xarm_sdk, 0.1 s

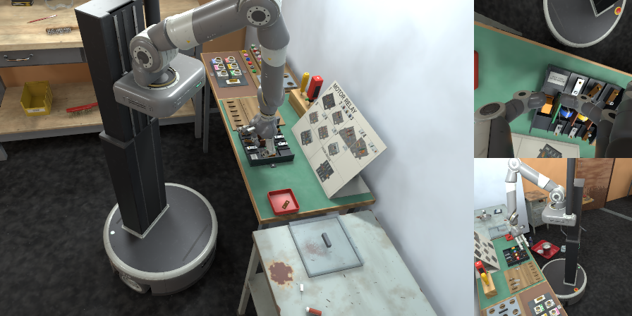R 402 189 83, -2 2 -100, -83 55 3, 21, tips 0 -23 158, 30 124 158, 0 21 160, -30 120 161. Base. Camera 702 -803 1081, -26 65 -72, 89 45 9
arm.set_servo_cartesian([402.1, 189.1, 83.4, 178.2, 0.3, -123.7])
arm.set_gripper_position(116)
arm.move_thumb(0.0, -23.0, 157.9)
arm.move_index(30.3, 123.8, 157.9)
arm.move_middle(0.0, 21.0, 160.2)
arm.move_ring(-30.3, 119.7, 161.4)
base.move(0.0, 0.0, 0.0)

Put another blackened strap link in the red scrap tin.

arm.set_servo_cartesian([361.3, 224.7, 83.3, 179.2, 0.3, -131.2])
arm.move_thumb(0.0, -23.0, 158.0)
arm.move_index(30.3, 124.7, 157.3)
arm.move_middle(0.0, 20.8, 160.4)
arm.move_ring(-30.3, 123.6, 157.7)
base.move(-0.1, 0.0, 0.0)
